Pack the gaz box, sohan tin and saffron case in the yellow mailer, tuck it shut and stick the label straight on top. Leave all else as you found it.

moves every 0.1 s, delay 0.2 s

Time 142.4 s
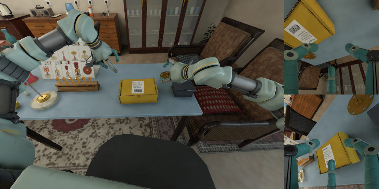C548 R534586363467556576523583449060t500462646i533519647m468519647e614567294 L459583378522591534403520510066t500541647i536480647m464479647e393550317 E509547

hold
hold
hold
hold
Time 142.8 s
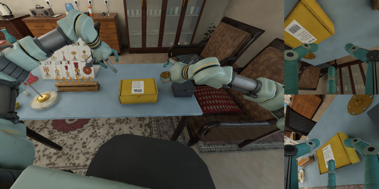C548 R534586363467556576523583449060t500462646i533519647m468519647e614567294 L459583378522591534403520510066t500541647i536480647m464479647e393550317 E509547

hold
hold
hold
hold
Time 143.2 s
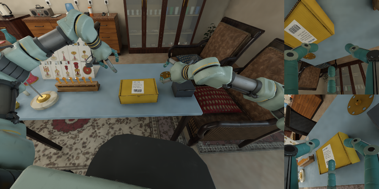C548 R534585363467556576523583449060t500462646i533519647m468519647e614567294 L459583378522591534403520510066t500541647i536480647m464479647e393550317 E509547

done
